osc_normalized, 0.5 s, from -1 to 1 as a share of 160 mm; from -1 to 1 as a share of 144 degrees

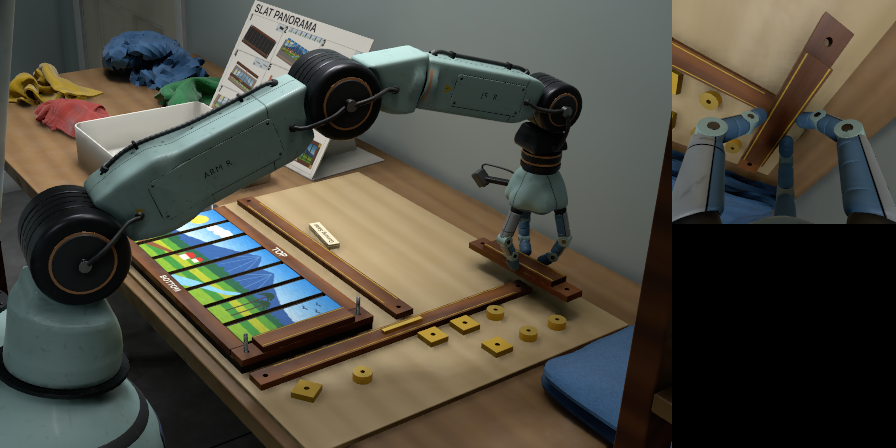R 642 -105 866, -1 0 -100, 100 1 -1, 34, tips 0 -31 147, 19 13 145, -16 13 145. Base. Camera -371 -1056 1561, 51 75 -43, 83 -56 2

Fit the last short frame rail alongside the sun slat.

[0.000, 0.000, 0.000, 0.000, 0.000, 0.000, 0.73, 0.000, 0.000, 0.000, 0.000, 0.000, 0.000, 0.000, 0.000, 0.000, -0.353, 0.464, -0.001]
